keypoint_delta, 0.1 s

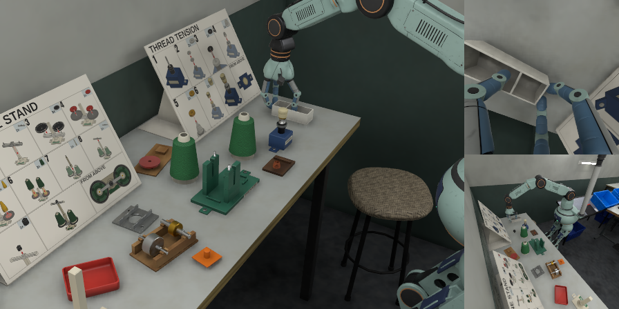R 159 775 1590, -2 100 0, -86 -1 50, 48, tips 0 -63 147, 14 8 147, -14 8 147. Base. Camera 808, 2 52 85, 100 -3 0

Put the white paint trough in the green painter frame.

R500500500491500505509500495t500515500i495497500m505497500
